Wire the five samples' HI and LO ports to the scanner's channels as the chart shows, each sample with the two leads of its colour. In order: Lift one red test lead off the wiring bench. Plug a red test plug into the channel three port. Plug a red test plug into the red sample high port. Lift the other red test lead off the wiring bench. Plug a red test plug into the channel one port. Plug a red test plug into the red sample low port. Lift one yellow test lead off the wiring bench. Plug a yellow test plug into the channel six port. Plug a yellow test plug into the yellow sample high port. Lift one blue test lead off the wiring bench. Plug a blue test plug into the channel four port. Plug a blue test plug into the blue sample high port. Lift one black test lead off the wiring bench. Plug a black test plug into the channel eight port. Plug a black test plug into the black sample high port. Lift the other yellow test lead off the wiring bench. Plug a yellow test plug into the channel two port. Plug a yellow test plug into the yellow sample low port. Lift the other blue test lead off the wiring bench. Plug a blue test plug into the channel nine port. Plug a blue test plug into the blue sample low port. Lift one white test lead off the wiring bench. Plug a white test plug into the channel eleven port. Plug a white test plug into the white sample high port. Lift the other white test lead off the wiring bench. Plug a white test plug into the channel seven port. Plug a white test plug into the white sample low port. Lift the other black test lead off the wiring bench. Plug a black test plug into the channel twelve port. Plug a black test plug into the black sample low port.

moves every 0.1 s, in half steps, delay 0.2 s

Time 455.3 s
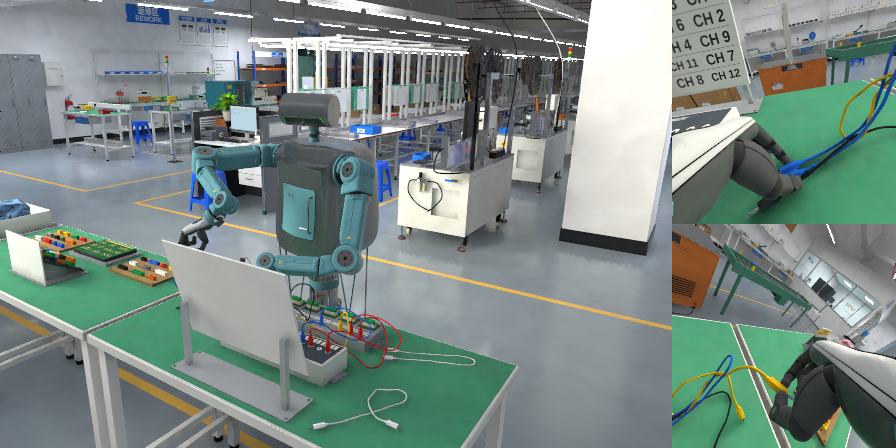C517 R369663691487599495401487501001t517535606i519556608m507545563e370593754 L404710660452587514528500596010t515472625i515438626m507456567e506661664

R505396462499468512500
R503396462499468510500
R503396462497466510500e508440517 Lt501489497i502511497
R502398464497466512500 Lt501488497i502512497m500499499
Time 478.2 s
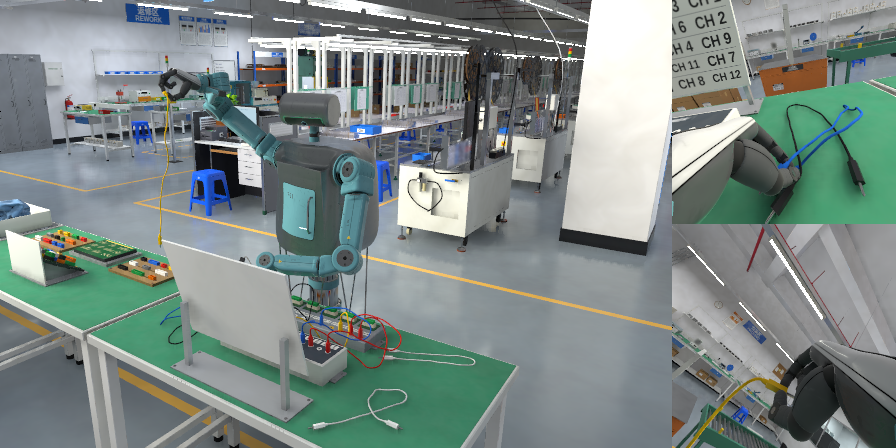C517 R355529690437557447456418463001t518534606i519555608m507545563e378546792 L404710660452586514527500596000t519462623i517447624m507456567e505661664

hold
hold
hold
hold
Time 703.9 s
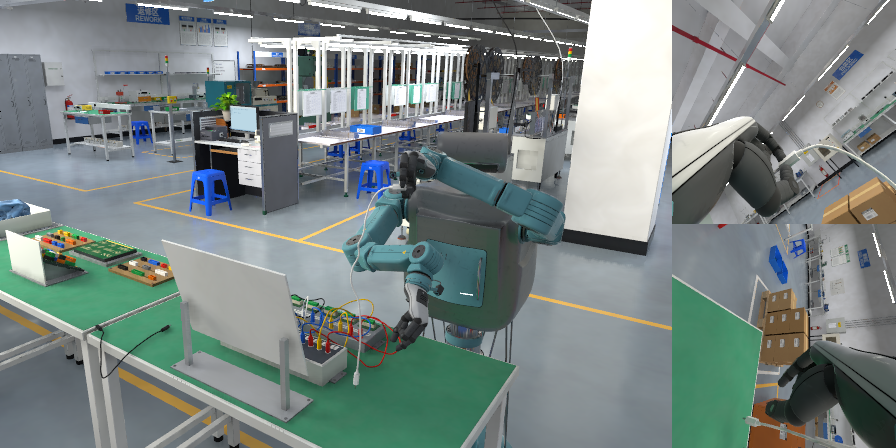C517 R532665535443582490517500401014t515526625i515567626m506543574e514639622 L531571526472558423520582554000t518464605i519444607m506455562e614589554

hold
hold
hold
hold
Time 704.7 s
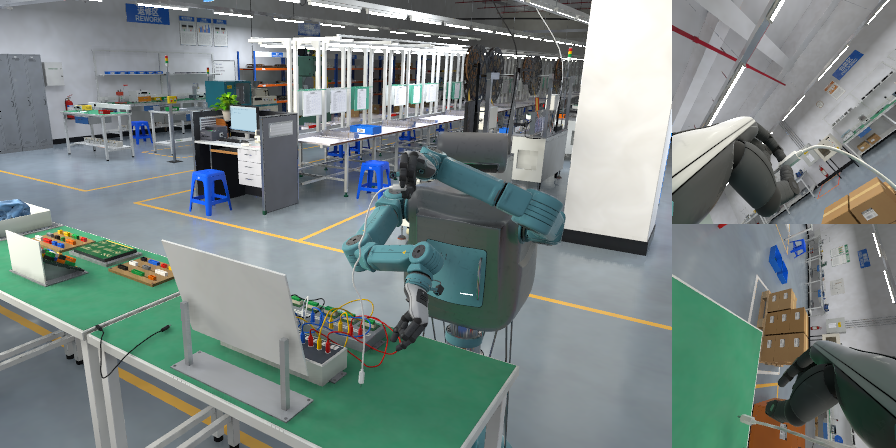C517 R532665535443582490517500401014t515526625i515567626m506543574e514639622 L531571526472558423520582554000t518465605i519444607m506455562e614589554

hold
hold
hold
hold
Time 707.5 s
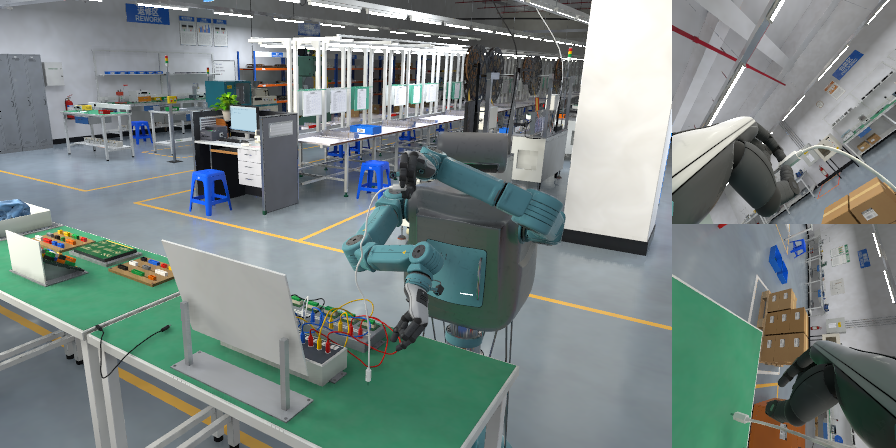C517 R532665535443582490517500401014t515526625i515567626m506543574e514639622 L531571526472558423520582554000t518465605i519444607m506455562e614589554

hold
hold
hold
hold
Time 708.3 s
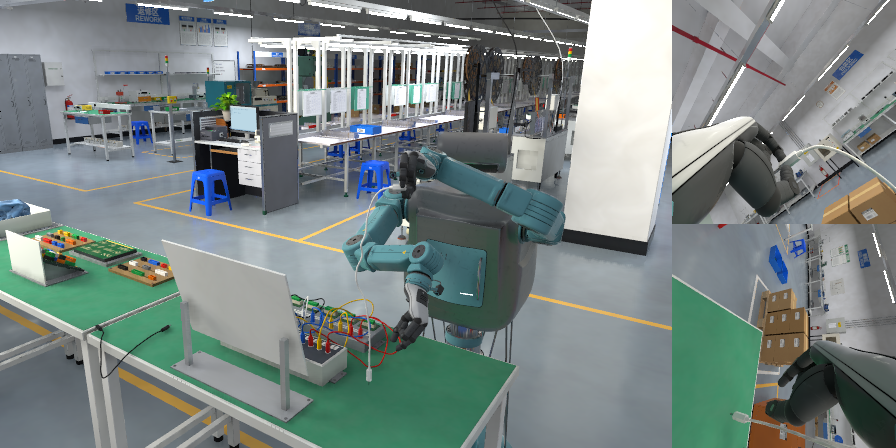C517 R532665535443582490517500401014t515526625i515567626m506543574e514639622 L531571526472558423520582554000t518465605i519444607m506455562e614589554

hold
hold
hold
hold
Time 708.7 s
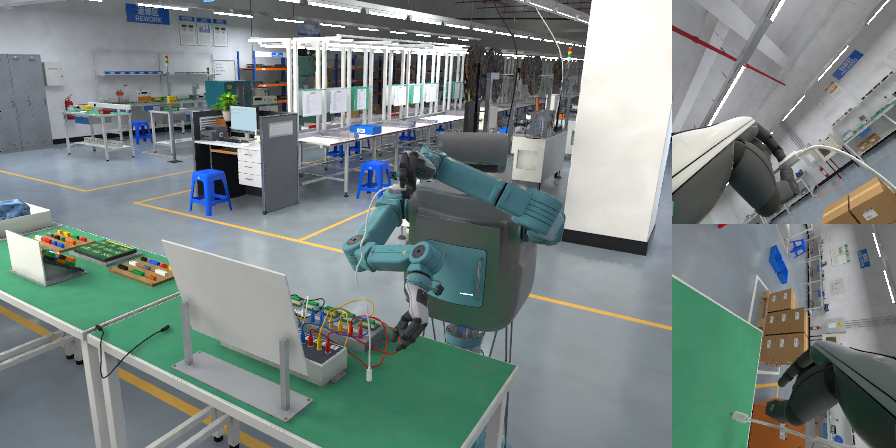C517 R532665535443582490517500401014t515526625i515567626m506543574e514639622 L531571526472558423520582554000t518465605i519444607m506455562e614589554

hold
hold
hold
hold
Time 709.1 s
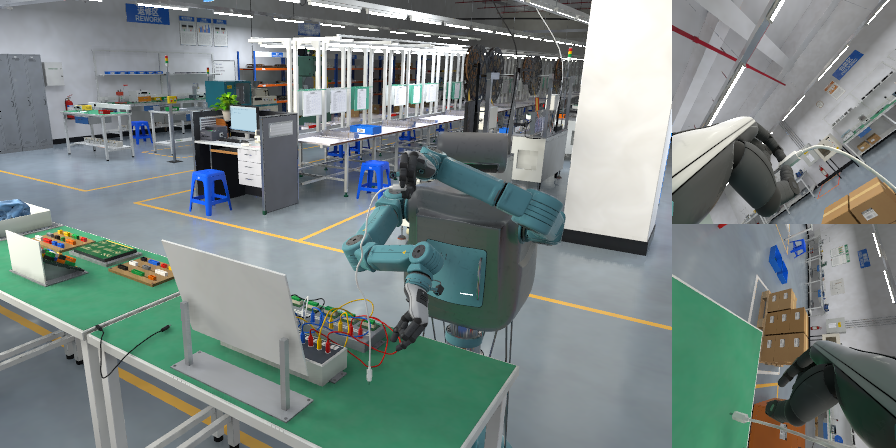C517 R532665535443582490517500401014t515526625i515567626m506543574e514639622 L531571526472558423520582554000t518465605i519444607m506455562e614589554

hold
hold
hold
hold
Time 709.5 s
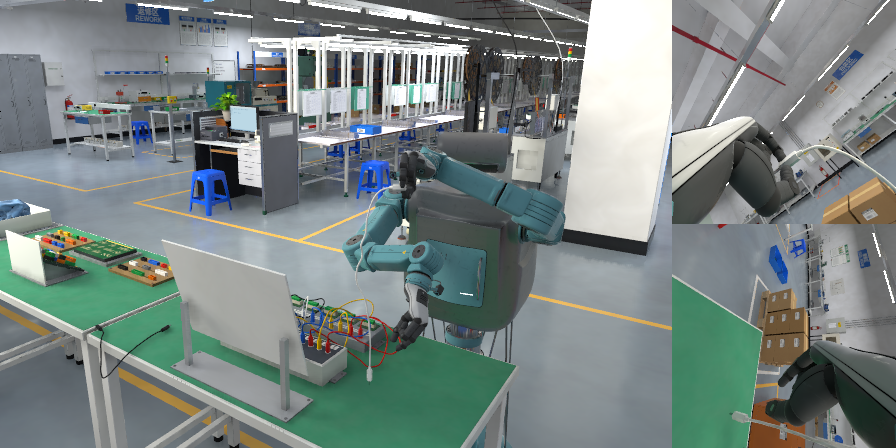C517 R532665535443582490517500401014t515526625i515567626m506543574e514639622 L531571526472558423520582554000t518465605i519444607m506455562e614589554

hold
hold
hold
Li504517486
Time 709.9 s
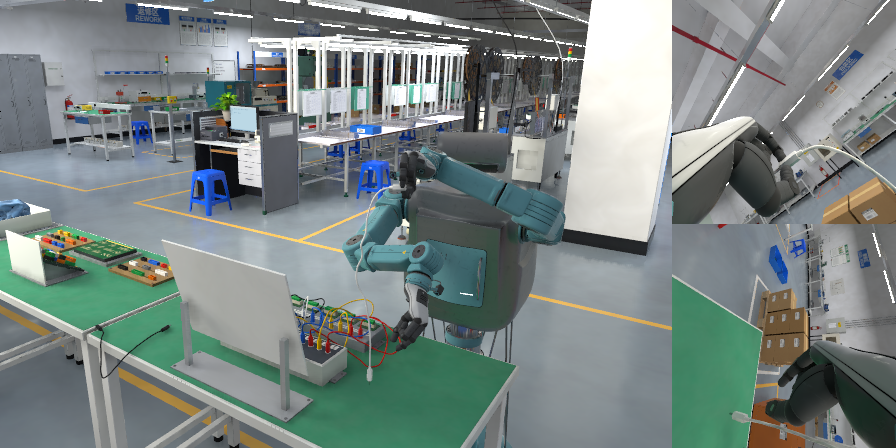C517 R532665535443582490517500401014t515526625i515567626m506543574e514639622 L531571526472558423520582554000t518465605i519444607m506455562e614589554

hold
hold
hold
hold
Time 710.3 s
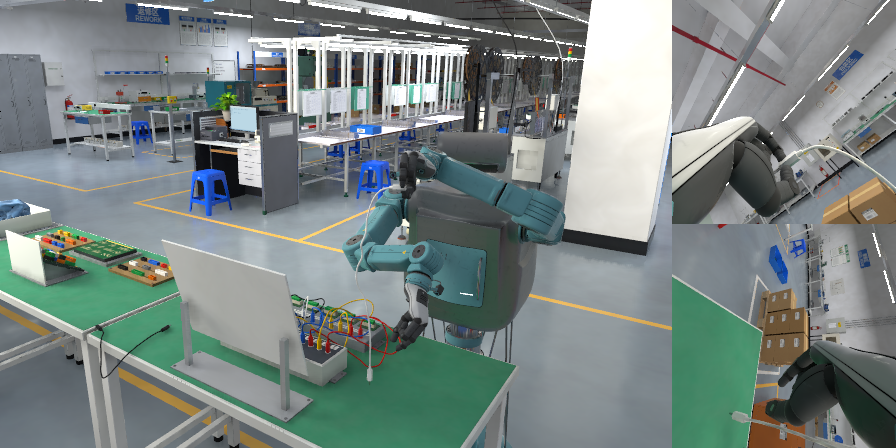C517 R532665535443582490517500401014t515526625i515567626m506543574e514639622 L531571526472558423520582554000t518465605i519444607m506455562e614589554

hold
hold
hold
hold
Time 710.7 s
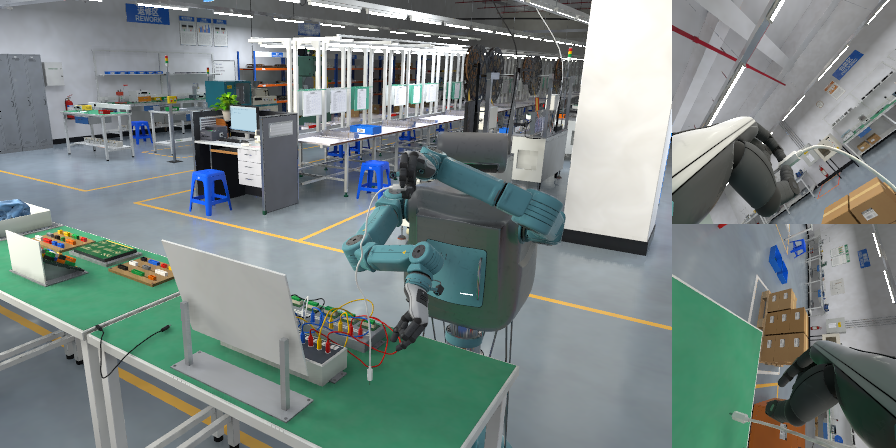C517 R532665535443582490517500401014t515526625i515567626m506543574e514639622 L531571526472558423520582554000t518465605i519444607m506455562e614589554

hold
hold
R490518499498510500500e500498498
R480538498498522500500e502496496
R472552499496530500500e505494495
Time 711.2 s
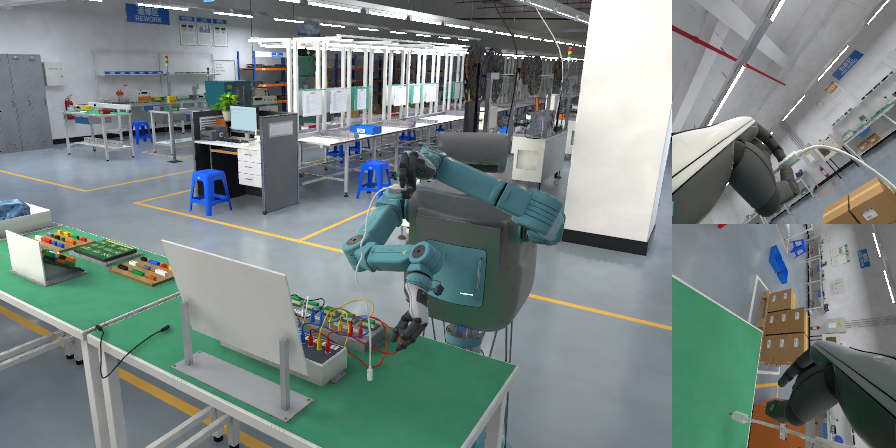C517 R532665535443582490517500401014t515526625i515567626m506543574e514639622 L531571526472557423520582554000t518465605i519444607m506455562e614589554

R470556498494534499500e507492493
R460560501494530499500e500490496
R451560502496524500500e498500502
R451546504498514500500
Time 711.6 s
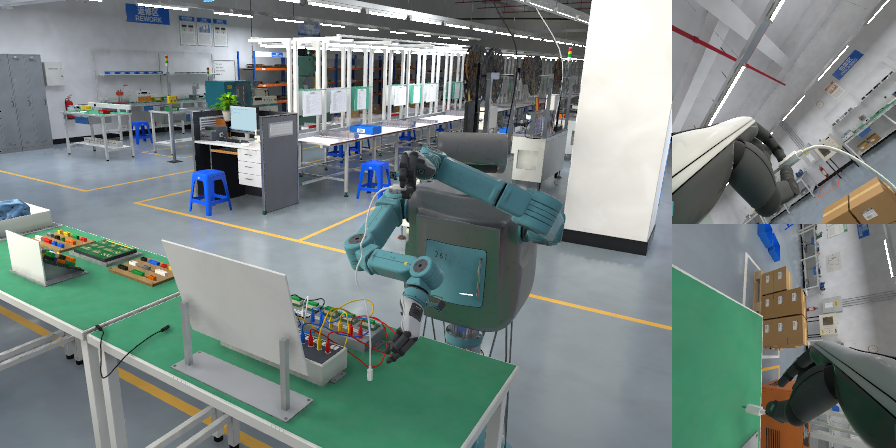C517 R528673535442582498501498400014t515526625i515567626m506543574e515638621 L531571526472558423520582554000t518465605i519444607m506455562e614589554

R463532504
R479516504
R492506501
hold
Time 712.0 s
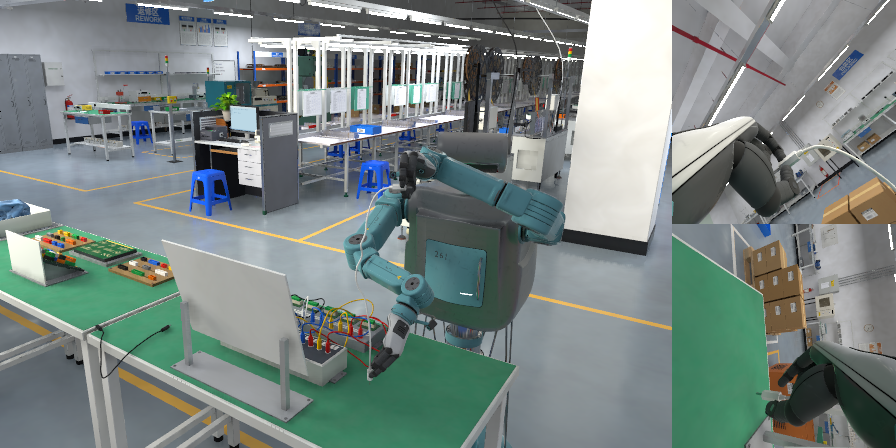C517 R518685536443582504486495401014t515526625i515567626m506543574e514639622 L531571527472557423520582554000t518465605i519444607m506455562e614589554

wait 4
R502498500
hold
hold
hold
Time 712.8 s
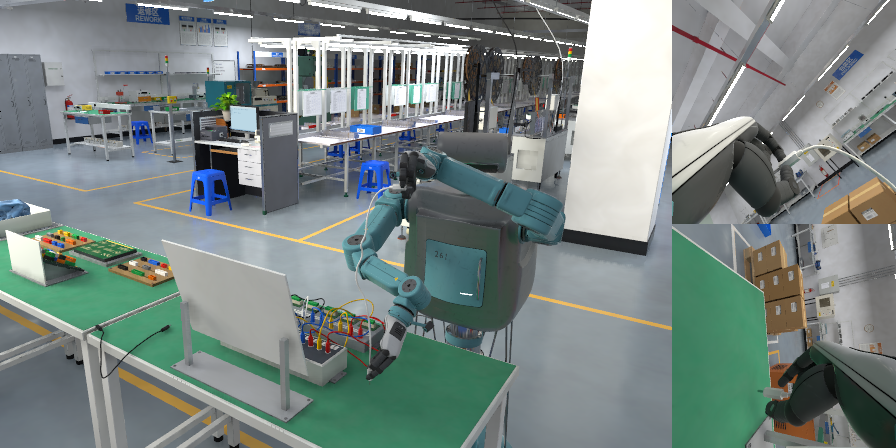C517 R517685536443582504486495401014t515526625i515567626m506543574e513639622 L531571526472558423520582554000t518465605i519444607m506455562e614589554

hold
Rt500507500i500494500
R502500500
Ri500494500
Rt500506500i500494500
Rt500505500i501494500
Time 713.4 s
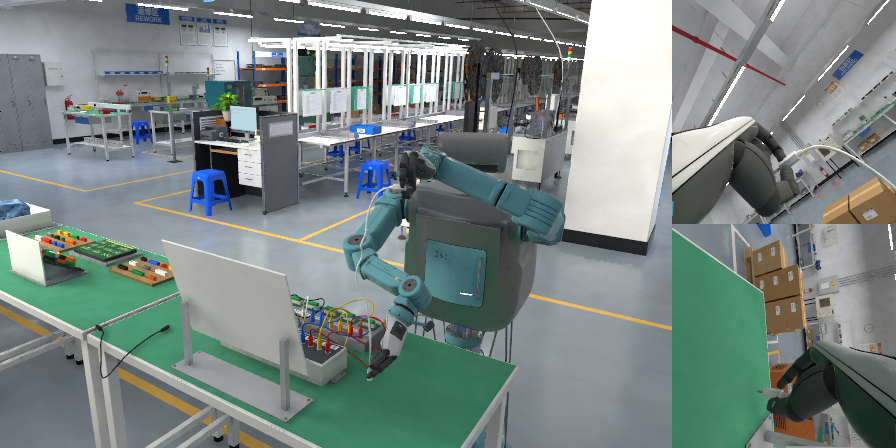C517 R517685536443582504486495401006t515532625i516562626m506543574e513639622 L531571526472558423520582554000t518465605i519444607m506455562e614589554

Rt500506500i501493500
Rt500506498i501494498
Rt501515494i502484494m500500497
Rt503524489i504476488
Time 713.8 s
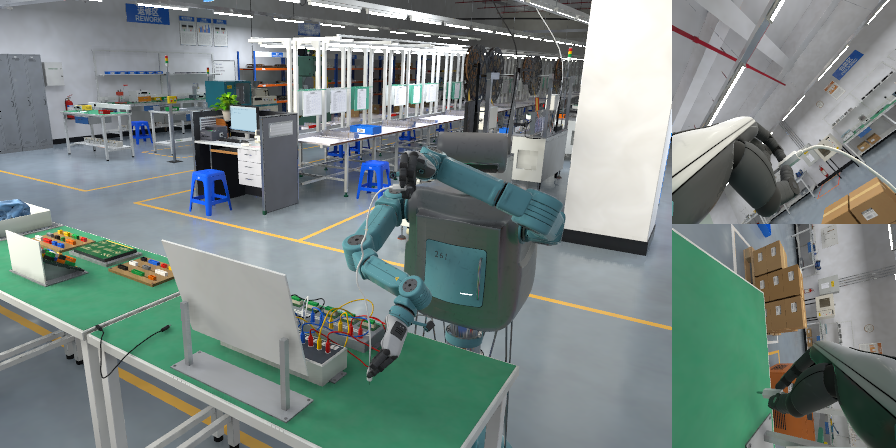C517 R517685536443582504486495401001t515535626i516559627m506543574e513639622 L531571526472557423520582554000t518465605i519444607m506455562e614589554

Rt503526488i505475487m500500497
Rt504527489i505474488m500500497
Rm500500497
Rm500500497
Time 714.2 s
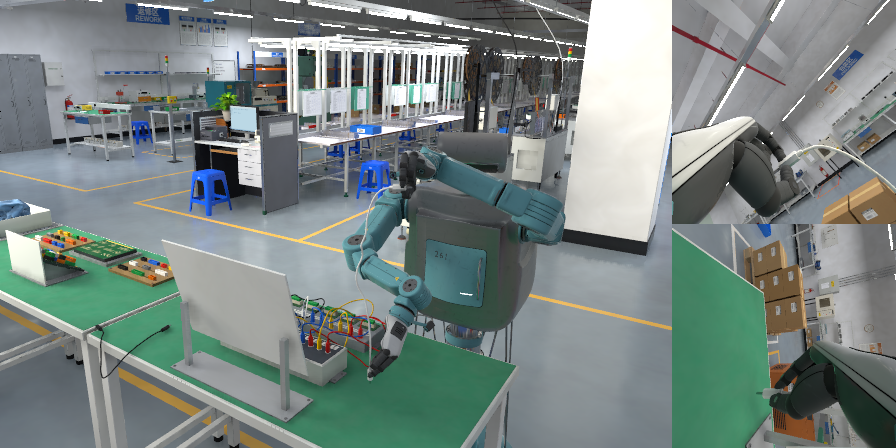C517 R517685536443582504486495401000t515537624i517557625m506544571e513639622 L531571526472558423520582554000t518465605i519444607m506455562e614589554

Rt504526489m500500497
hold
Rm500500497
hold
Rm500500497
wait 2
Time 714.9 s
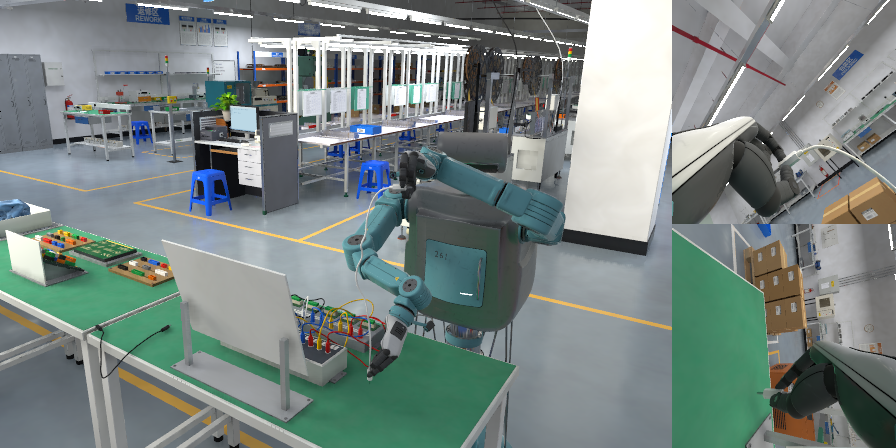C517 R517685536443582504486495401000t514537624i516557626m506544566e513639622 L531571526472557423520582554000t518465605i519444607m506455562e614589554

Rt505526489m500501499
hold
R500498500
R500476504500498502500 L496498498508500501500t503486494
R497450510 L491498493516502502500
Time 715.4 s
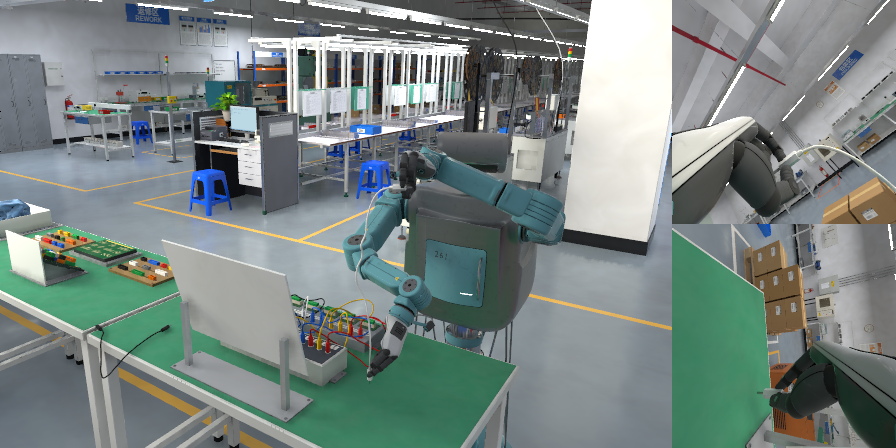C517 R517685536443582504486495401000t515537624i516557626m506545563e513639622 L531571526472558423520582554000t518465605i519444607m506455562e614589554

R492434529500496500500 L483498490522502503500
R486432553498492498500 L481498490528504503500
R481438572498490500500e425476549 L488498501530504504500
R478450584498492500500e426480558 L504498515530504502500
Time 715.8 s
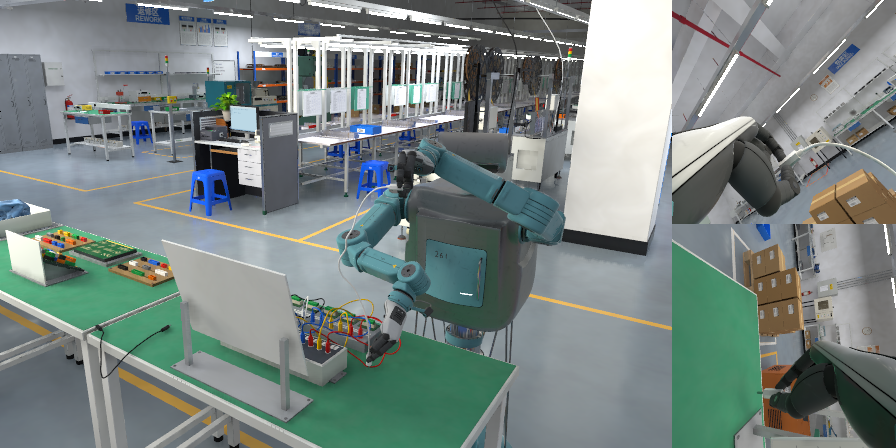C517 R517675540442582502489495401000t515537624i516557626m507545563e509636624 L528571525470566431519575564000t519465606i519444607m506455562e612589555

R479460590500492500500e430486564 L527502529530504502500
R477466592500492500500e435490571 L547504542530504504500e525490491
R476470594500490500500 L556504551528504503500e538480488
R476472594498490498500 L560504554528504501500e540482489
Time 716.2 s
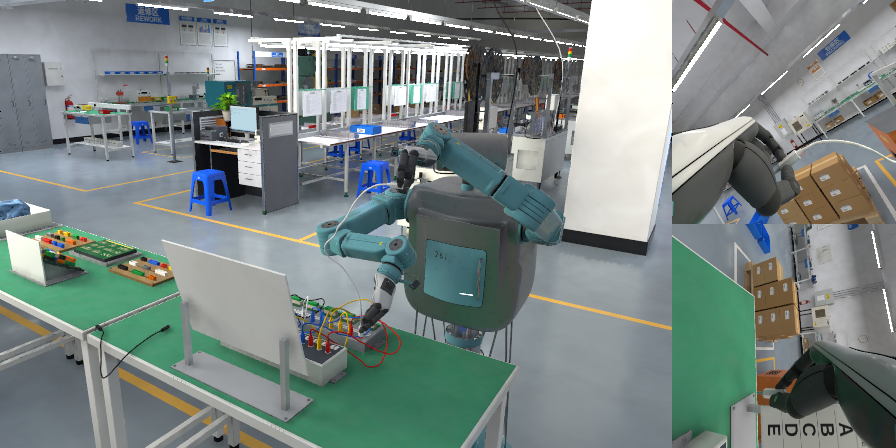C517 R512665558442582496496492400000t515537624i516557626m507545563e493632636 L531571530467579449520559578001t519465606i519444607m506455562e611587557

R480478578498490498500 L546504540526502501500e525490493
R485486555498490500500 L526504521520502500500e514492498
R492494529500492500500 L509502507512500499500
L504500500
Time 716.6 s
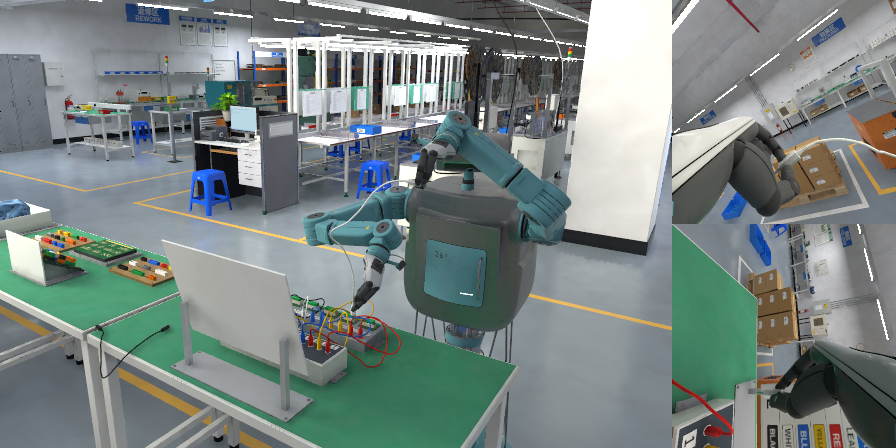C517 R508659575443582489504490401000t515537624i516557626m507545563e482630652 L541572540464586465521545587001t519465606i519444607m506455562e618585554

hold
hold
hold
hold
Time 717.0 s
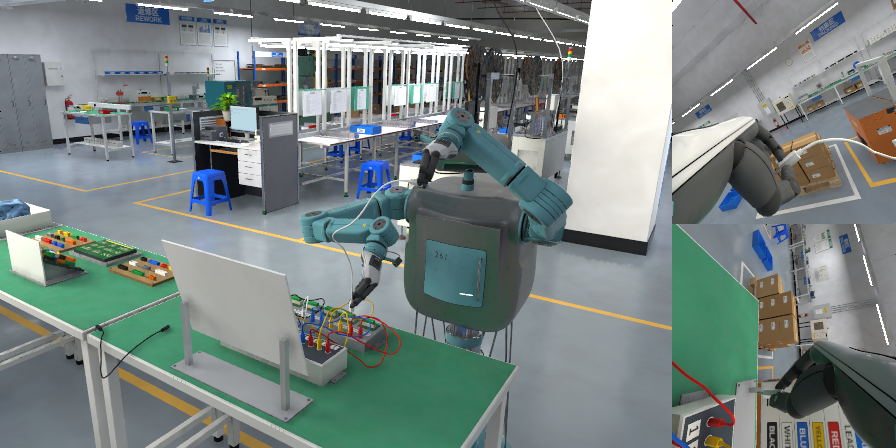C517 R507659577444582488507490401000t515537624i516557626m507545563e480630656 L542573540464588468521541589001t519465606i519444607m506455562e619584554

hold
hold
hold
B499499498
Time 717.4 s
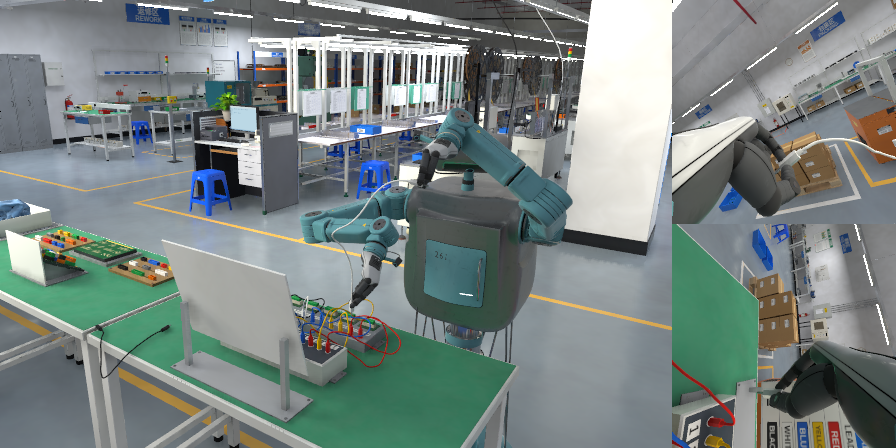C517 R507659577444582488506490401000t515537624i516557626m507545563e480630656 L542573540464588468521541589001t519465606i519444607m506455562e619584554

B496495488
B490488471
B484480455
B479476444
B478475441
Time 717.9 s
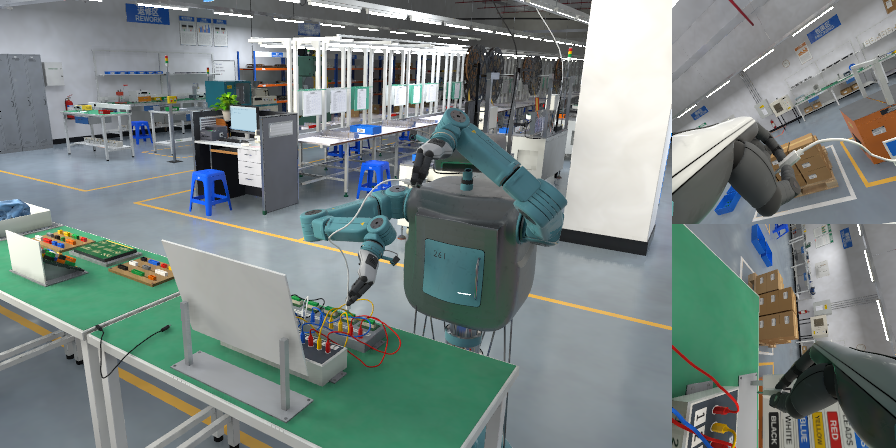C517 R505659581443582490504491401000t515537624i516557626m507545563e479630664 L539573543463588469523541588001t519465606i519444607m506455562e614584557

B480477446
B485482458
R500500498 B491490476
hold
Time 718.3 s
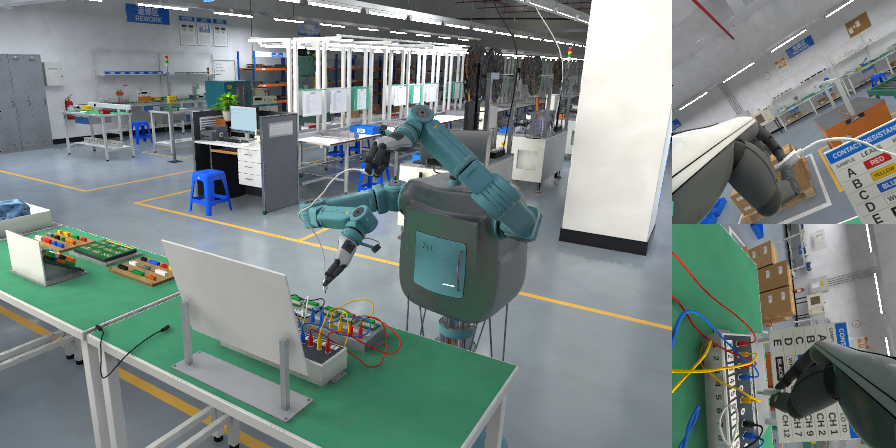C517 R488659617443582500486490402000t515537624i516557626m507545563e477630700 L514572574458588476539542582001t519465606i519444607m506455562e592584571

hold
hold
hold
L499500506500502500500
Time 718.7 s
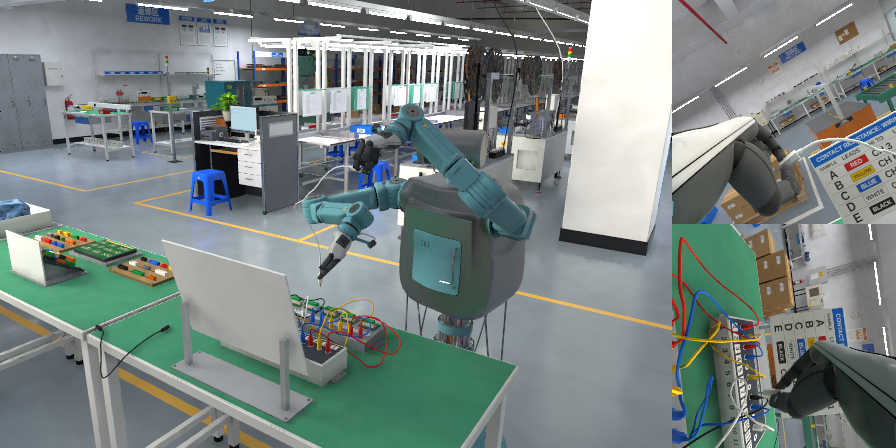C517 R485659625443582503482490402000t515537624i516557626m507545563e478630709 L510573581457588478543541580001t519465606i519444607m506455562e587584575

hold
L500500498
hold
hold
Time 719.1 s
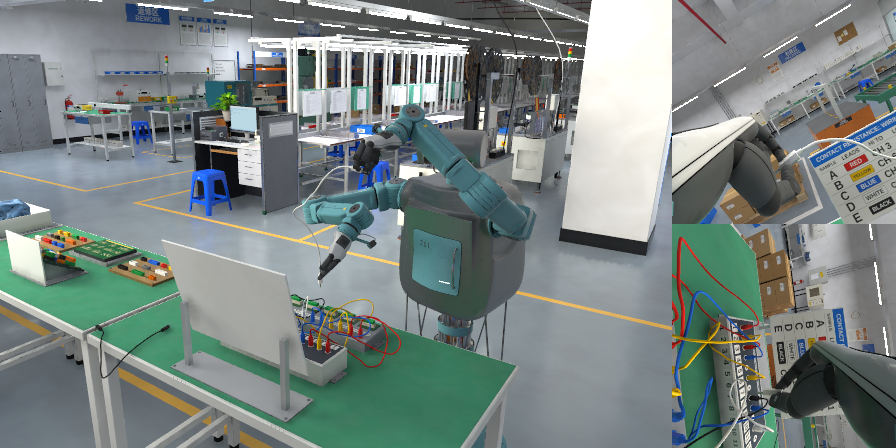C517 R485659625443582503481490402000t515537624i516557626m507545563e478630709 L509573581457588478543541580001t519465606i519444607m506455562e588584575

hold
hold
hold
hold
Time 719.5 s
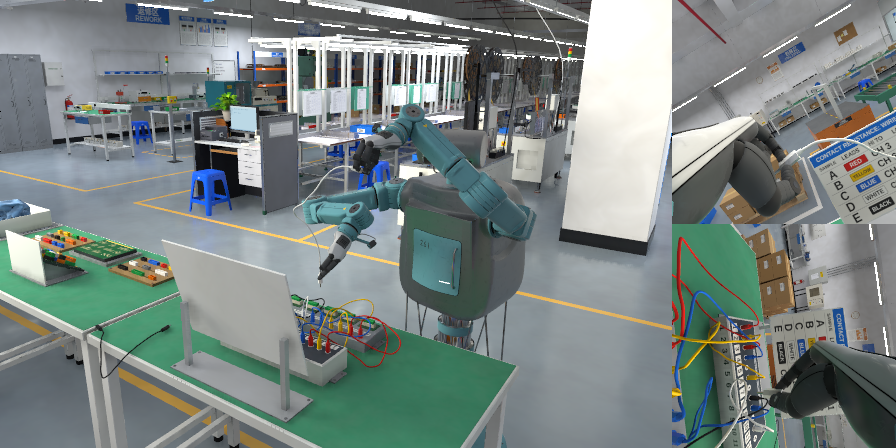C517 R485659625443582503481490402000t515537624i516557626m507545563e478630709 L509573581457588478543541580001t519465606i519444607m506455562e588584575

Rt506526489
R500494500e504506500 L502494500e496502503
R502480500e510512499 L502480502e485502508
R502464500e516508500 L502462504e478494513
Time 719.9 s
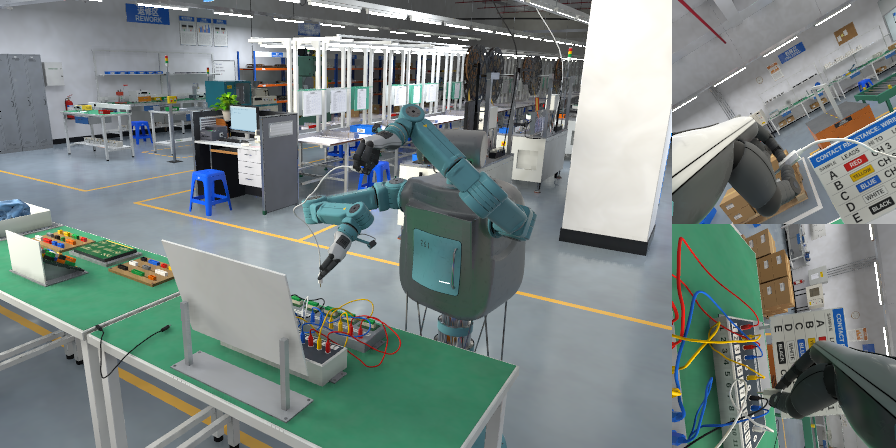C517 R485659625443582503481490402000t515537624i516557626m507545563e478630709 L509573581457588478543541580001t519465606i519444607m506455562e588584575

R502450502500500502500e520498498 L504450502e480484518
R502444500e520488498 L502446500e481476520
R500448500e518482498 L500450498e485474520
R498456498t501526489e518482500 L498458498t501485494e490476517
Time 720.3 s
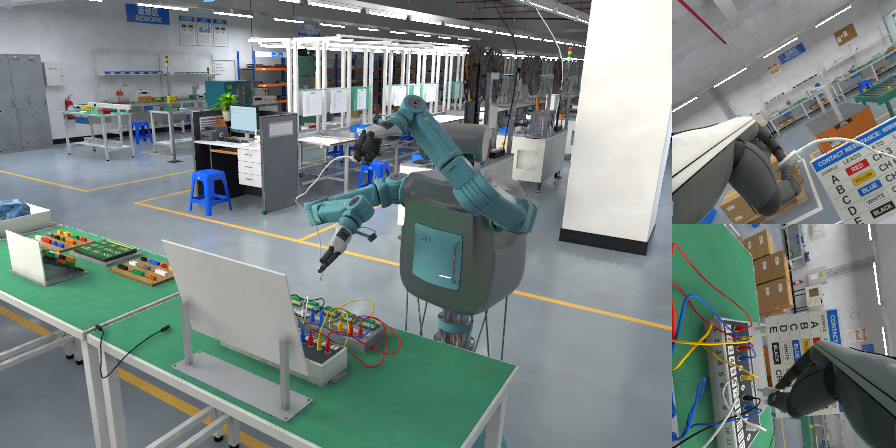C517 R485651625442582503481490402000t518537625i516557626m507545563e481631708 L510565582457588478543541580001t519465606i519444607m506455562e584582578

R498460500e518482502 L498460500e490476515
R500458500e518482500 L498458500e488476517
R500462500e520486498 L498462500e486480518
R498476498e522494501 L496476498e486492514
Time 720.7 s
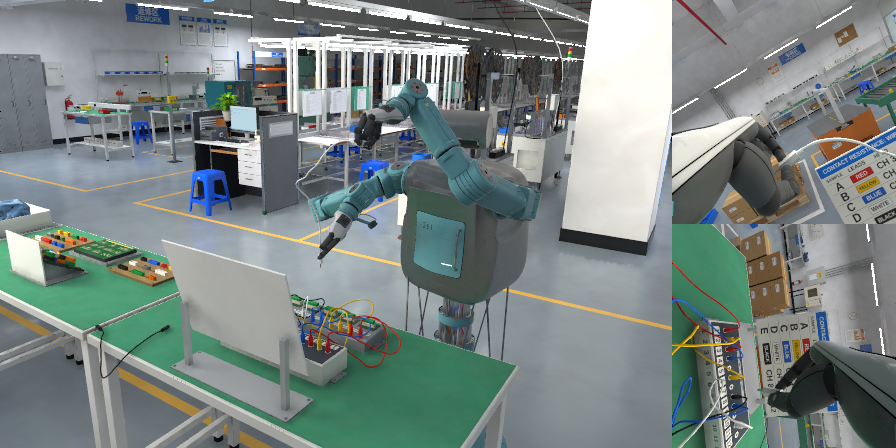C517 R485641625442582503481490402000t518537624i516557626m507545563e485627708 L510555581457588478543541580001t519465606i519444607m506455562e581577582

Re518506500 L496492498e487506510
R500500500500500500500 Le491508507
Re500506498 Le496504502
hold
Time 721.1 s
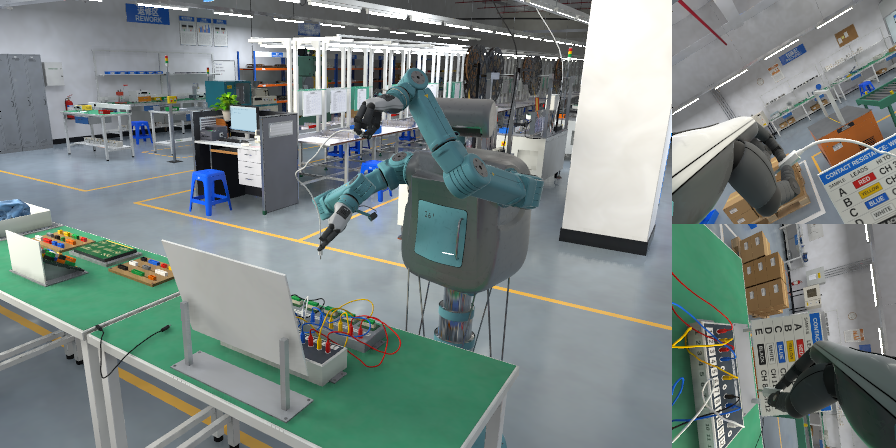C517 R485636625442582503481490402000t517537624i516557626m507545563e489626708 L509550581457588478543541580001t519465606i519444607m506455562e578574585

hold
L502500500
hold
hold
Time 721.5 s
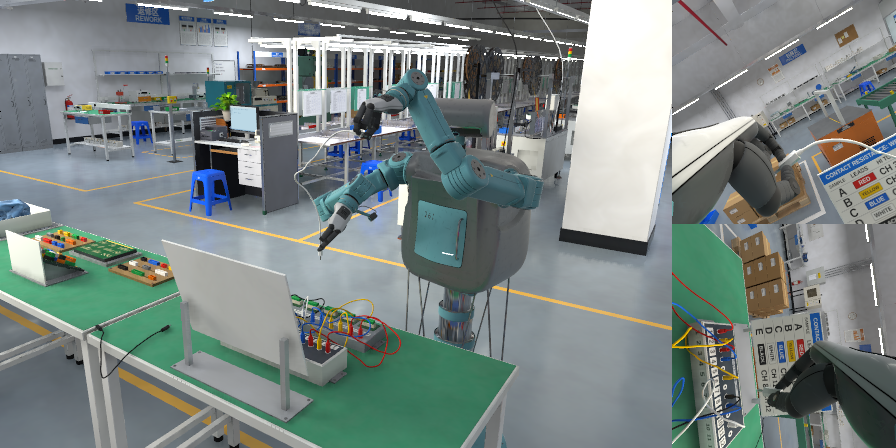C517 R485636625442582503481490402000t517537624i516557626m507545563e489626708 L509550581457588478543541580001t519465606i519444607m506455562e578575585

hold
hold
hold
Rt500526489i505474487
hold
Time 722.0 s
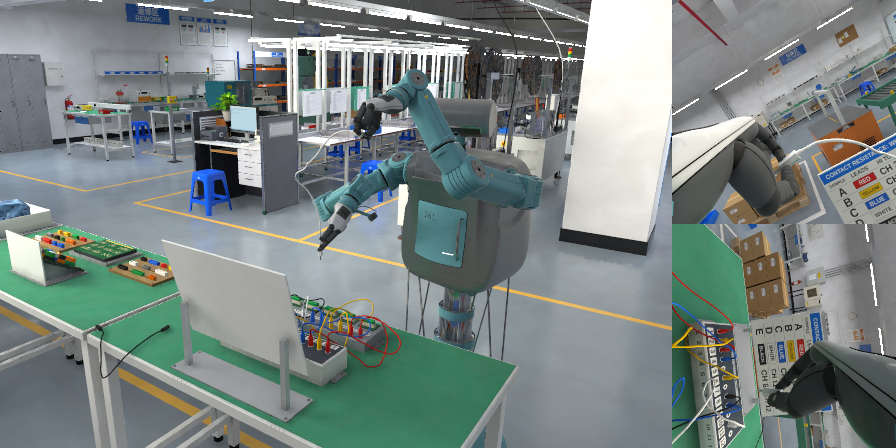C517 R485636625442582503481490402000t517537624i516557626m507545563e489626708 L509550581457588478543541580001t519465606i519444607m506455562e578575585

hold
R482522486 L485508492510502499500e504494498
R461546471 L466518484521502496500e506488501
R446568461500500498500 L445536471525502495500e502486502
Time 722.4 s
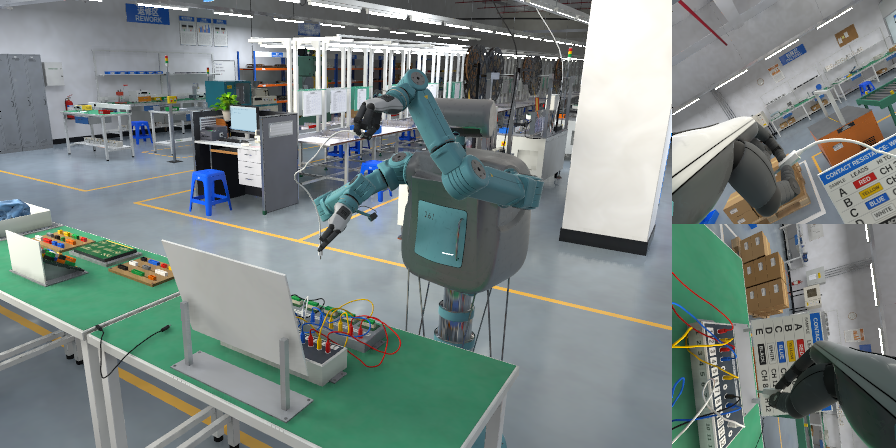C517 R485636625442582503481490402000t516537624i516557626m507545563e489626708 L509550581457588478543541580001t519465606i519444607m506455562e578575585

R441574459 L431550467525504495500e502486502
R439582458 L427562467523504497500e502494502
R439586456t505526489 L432570465522504499500e491506507
R441586459 L439578470522504499500e485520508
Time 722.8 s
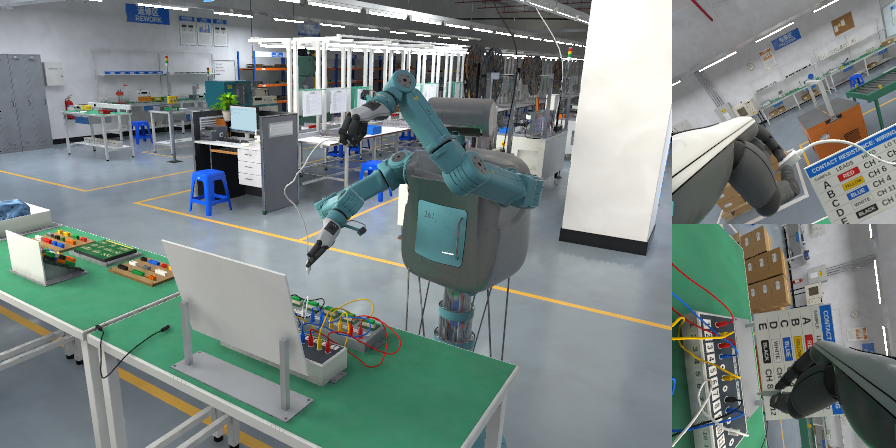C517 R475648618443582504481491402000t514537624i517557626m507545563e491629708 L499557577460591493546526585001t519465606i519444607m506455562e579572585

R446590465 L449588476523502497500
R451596472 L462592483523502497500
R456596479 L477598487523504497500
R469584486 L497602496523504497500
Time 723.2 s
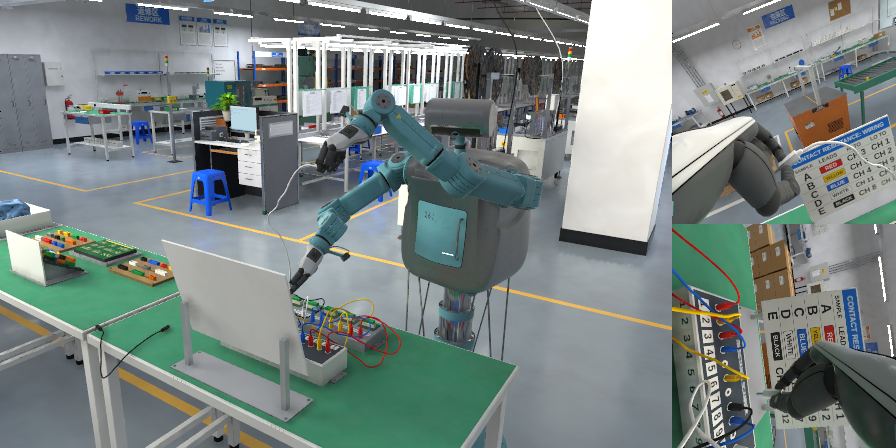C517 R462666610443582504481491402000t514537624i517557626m507545563e495634704 L486573571462592509548511587001t519465606i519444607m506455562e576575588

R483562494 L514600502523502497500
R494532499498500500500 L533592510525502497500
R500512500 L548586518525504497500
Rt506526489 L560576521527504495500e552572454
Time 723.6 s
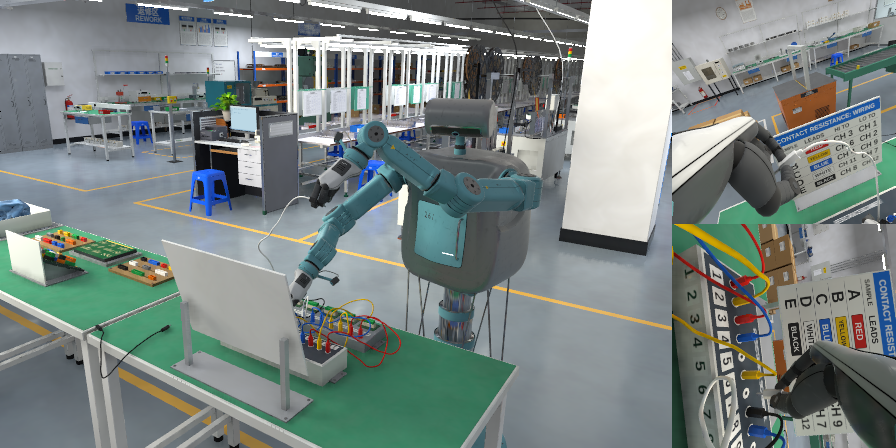C517 R455684606443582504481491402000t514537624i517557626m506545563e499638699 L485594570465590525550495586001t519465606i519444607m506455562e576589583

L564566524529504493500e556556456
L550544518527504495500e540536471
L529522512521504496500
L511506505
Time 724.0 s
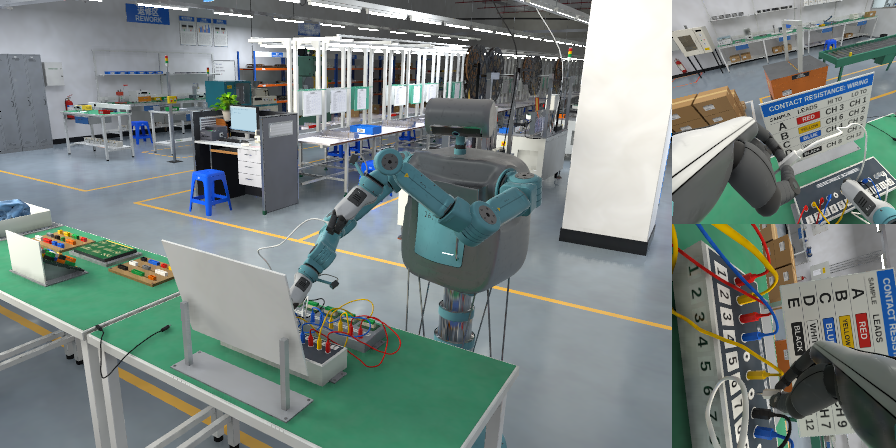C517 R456685606443582503481491402000t515537624i517557626m507545563e500638699 L496610575468585542552478583001t519465606i519444607m506455562e586604574

L504500500504502498500
hold
hold
L500500502500500498500
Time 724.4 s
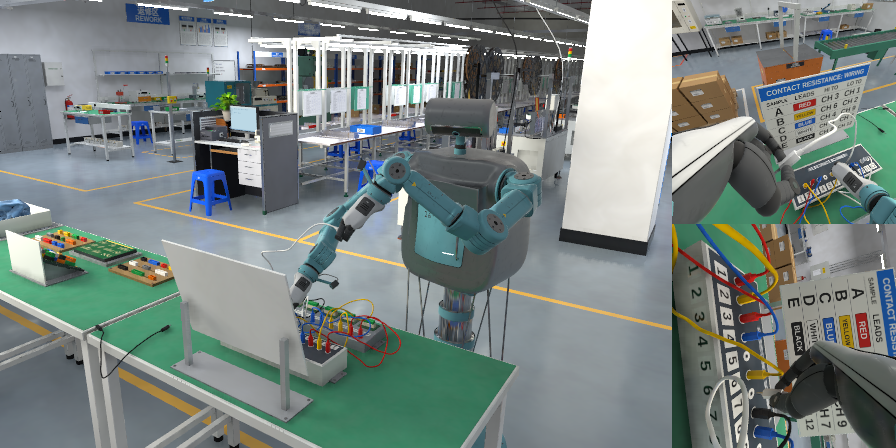C517 R455685606443582503481491402000t515537624i517557626m507545563e500638699 L500613577470581551553470579001t519465606i519444607m506455562e589608572

hold
hold
Rt506526489i504475488
hold
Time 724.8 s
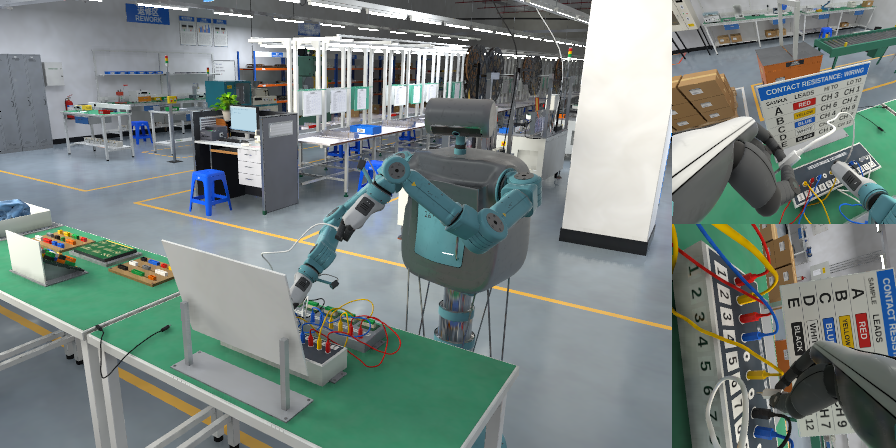C517 R455685606443582503481491402000t515537624i517557626m507545563e500638699 L500613577471581551553469579001t519465606i519444607m506455562e589607572

hold
R494508499498500500500
R490514499
R492514499
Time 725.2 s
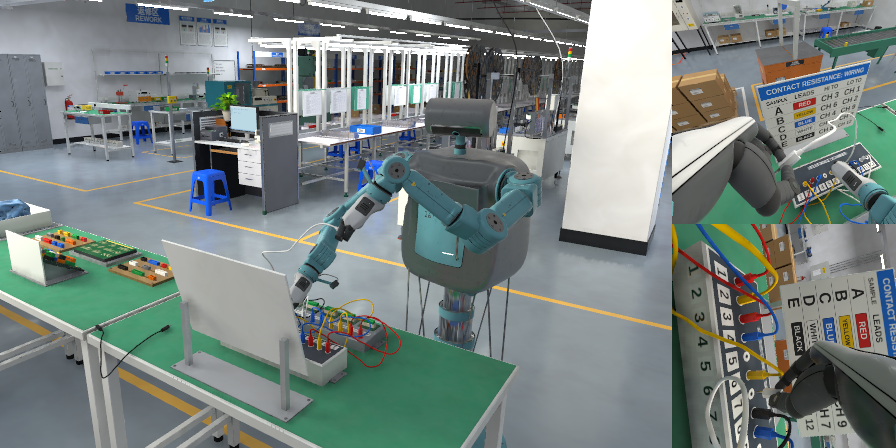C517 R456685606443582503481491402000t516536625i517557626m506545563e500638699 L500613577471581551553469579001t519465606i519444607m506455562e589607572

R498508500
R500508500
R500508500
R500510500
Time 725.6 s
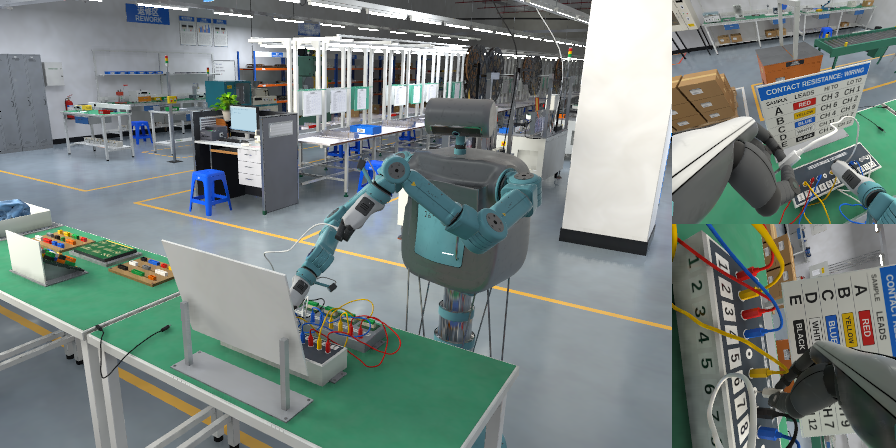C517 R454687606443582502481490402000t516536625i517557626m506545563e500639699 L500613577471581551553469579001t519465606i519444607m506455562e589607572

R500510500
hold
R500506498
hold
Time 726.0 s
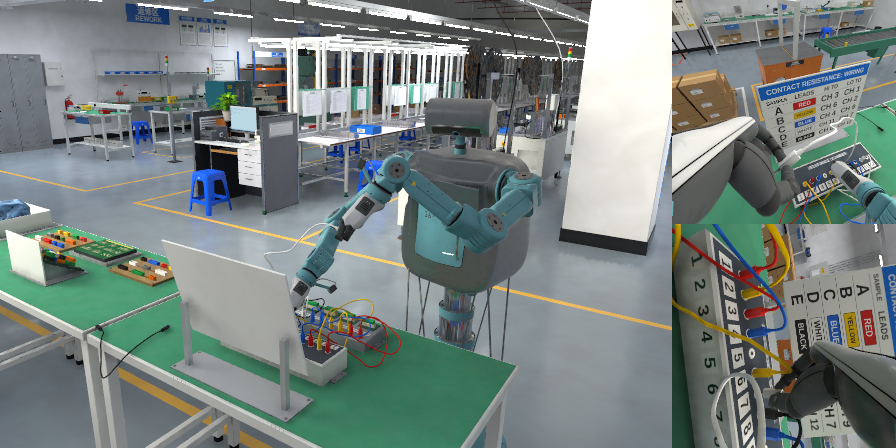C517 R454689606443582502481490402000t516536625i517557626m507545563e501639698 L501613577471581551553469579001t519465606i519444607m506455562e589607572

hold
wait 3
R500508500t507532484i506469483
R500514500t507534483i506468482 Lt501485493i504517487
R502520504t508534483
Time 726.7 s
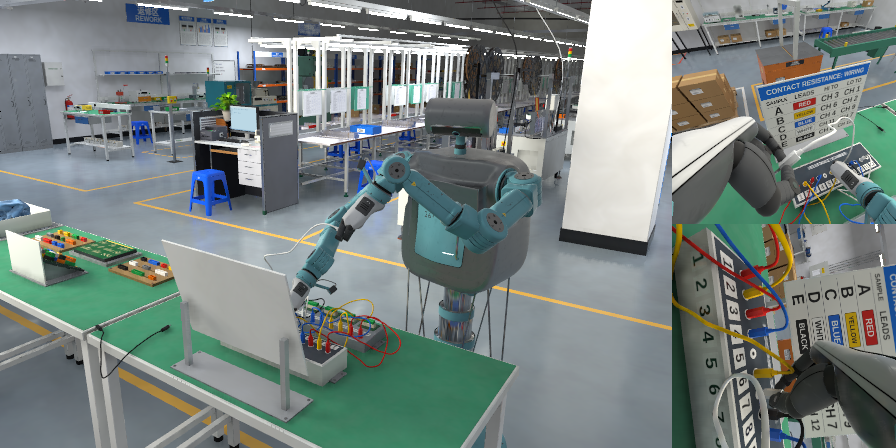C517 R454689606443582502481490402000t515537624i517557626m506545563e501639698 L501613577471581551553469579001t519465606i519444607m506455562e589607572

R503524506
R503524508
R503530510t505534483i507466482
R501534512 L496502498
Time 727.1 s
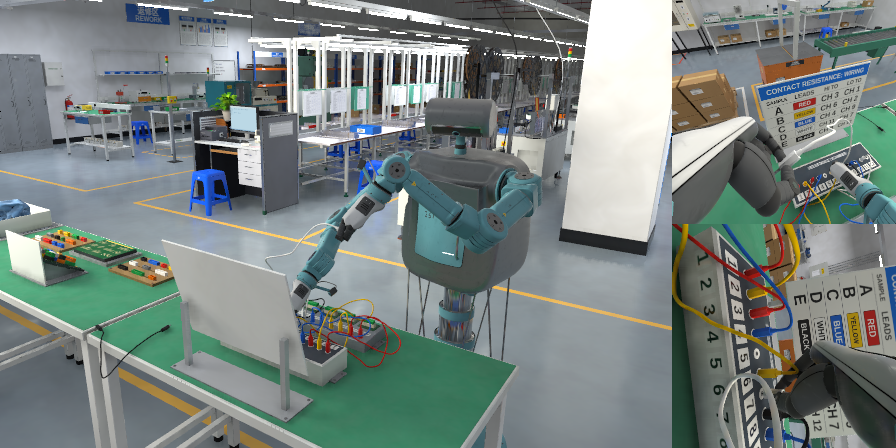C517 R454691606443582502481489402000t515537624i516557626m507545563e501640698 L501613577471581551553469579001t519465606i519444607m506455562e589607572

R501538512
R503530512
R501528512 L498500500
R497516506
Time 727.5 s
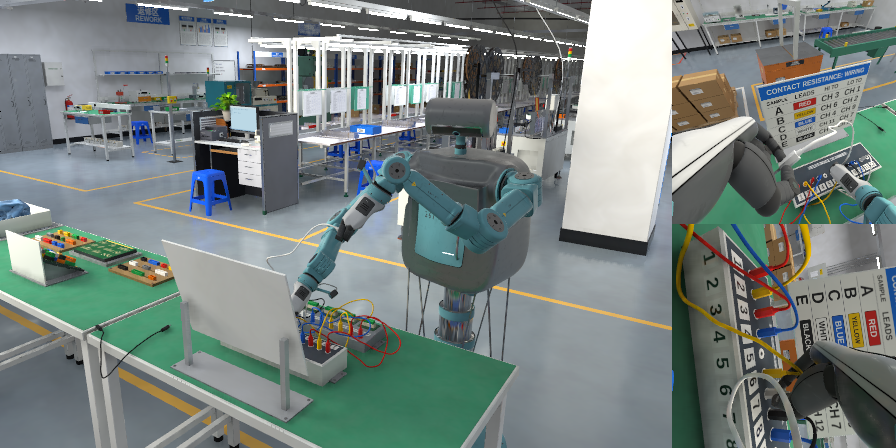C517 R455693607442582501482488402000t512539624i516558626m507545563e502641699 L501613577471581551553469579001t519465606i519444607m506455562e589607572

R496504502
R496502502
hold
hold
